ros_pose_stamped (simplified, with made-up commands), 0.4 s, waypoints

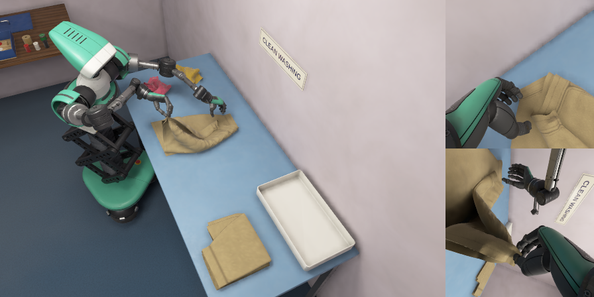R 484 -24 1056, 62 -63 -47, 71 70 0, 0, tips 18 46 121, 22 62 126, 4 59 126, -12 53 122, -27 55 110. L 677 238 892, 0 0 -100, -65 -76 0, 50, tips 15 -15 124, 21 -79 125, 4 -79 126, -13 -80 121, -28 -82 109. Base. Camera 1150 -1123 2320, -19 60 -77, 94 33 2
right_pose: {position: {x: 0.4840, y: -0.0244, z: 1.0563}, orientation: {x: 0.331, y: 0.789, z: -0.200, w: 0.477}}
right_gripper: {position: 0.0000}
right_thumb: {thumb_x: 0.0182, thumb_y: 0.0462, thumb_z: 0.1210}
right_index: {index_x: 0.0216, index_y: 0.0623, index_z: 0.1265}
right_middle: {middle_x: 0.0039, middle_y: 0.0587, middle_z: 0.1257}
right_ring: {ring_x: -0.0122, ring_y: 0.0528, ring_z: 0.1216}
right_little: {little_x: -0.0273, little_y: 0.0547, little_z: 0.1096}
left_pose: {position: {x: 0.6771, y: 0.2378, z: 0.8919}, orientation: {x: -0.939, y: 0.345, z: -0.001, w: 0.000}}
left_gripper: {position: 0.0497}
left_thumb: {thumb_x: 0.0146, thumb_y: -0.0146, thumb_z: 0.1245}
left_index: {index_x: 0.0210, index_y: -0.0792, index_z: 0.1255}
left_middle: {middle_x: 0.0042, middle_y: -0.0794, middle_z: 0.1255}
left_ring: {ring_x: -0.0126, ring_y: -0.0795, ring_z: 0.1214}
left_little: {little_x: -0.0277, little_y: -0.0819, little_z: 0.1094}
base: {forward: 0.0000, left: 0.0000, turn_left: 0.000}

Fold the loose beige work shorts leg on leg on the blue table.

right_pose: {position: {x: 0.4838, y: -0.0243, z: 1.0565}, orientation: {x: 0.331, y: 0.789, z: -0.200, w: 0.477}}
right_thumb: {thumb_x: 0.0195, thumb_y: 0.0698, thumb_z: 0.1080}
right_index: {index_x: 0.0199, index_y: 0.0392, index_z: 0.1174}
right_middle: {middle_x: 0.0044, middle_y: 0.0493, middle_z: 0.1212}
right_little: {little_x: -0.0272, little_y: 0.0547, little_z: 0.1096}
left_pose: {position: {x: 0.6779, y: 0.2306, z: 0.8877}, orientation: {x: -0.939, y: 0.345, z: -0.001, w: 0.000}}
left_gripper: {position: 0.0517}
left_thumb: {thumb_x: 0.0147, thumb_y: -0.0138, thumb_z: 0.1244}
left_index: {index_x: 0.0210, index_y: -0.0797, index_z: 0.1255}
left_middle: {middle_x: 0.0042, middle_y: -0.0800, middle_z: 0.1255}
left_ring: {ring_x: -0.0126, ring_y: -0.0802, ring_z: 0.1214}
left_little: {little_x: -0.0277, little_y: -0.0825, little_z: 0.1094}
